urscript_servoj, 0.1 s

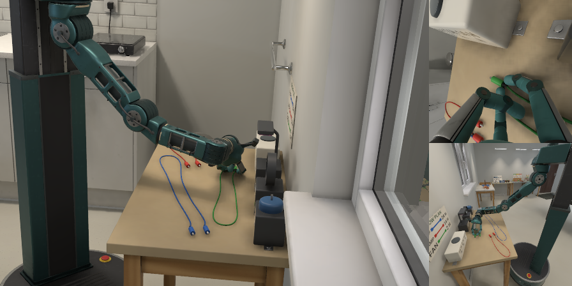R joints -27 40 40 82 -89 80, 427 413 779, -31 60 -74, 35 -65 -67, 25, tips 0 30 106, 14 8 152, -14 8 152. Torso joints 581. Base. Camera 1716 -824 1487, -71 62 -33, 65 76 5
servoj([-0.4769, 0.7038, 0.7038, 1.4373, -1.5572, 1.3992])
rq_move(211)
set_thumb([0.000, 0.030, 0.106])
set_index([0.014, 0.008, 0.152])
set_middle([-0.014, 0.008, 0.152])
set_torso([0.581])
set_base([0.000, 0.000, 0.0000])

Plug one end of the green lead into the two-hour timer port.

servoj([-0.4811, 0.7048, 0.6762, 1.4326, -1.5513, 1.3837])
rq_move(253)
set_index([-0.005, -0.003, 0.141])
set_middle([0.005, -0.002, 0.141])
set_base([0.000, 0.000, 0.0003])
